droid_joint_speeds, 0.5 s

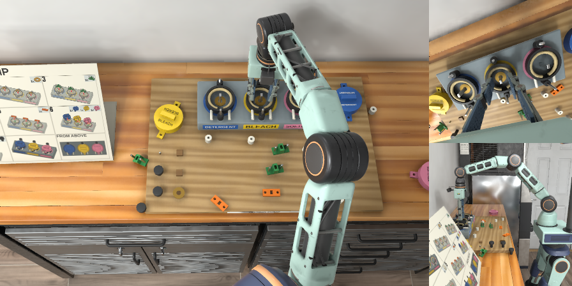R joints 14 38 29 72 -18 74 19, 612 38 107, 1 0 -100, -8 -100 0, 38. Torso joints 440. Base. Camera -56 188 1239, 42 -1 -91, -1 -100 1

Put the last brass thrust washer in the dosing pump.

[-0.03, -0.08, 0.00, -0.01, 0.04, 0.09, 0.08, 0.70, 0.000, 0.000, 0.000, 0.000]
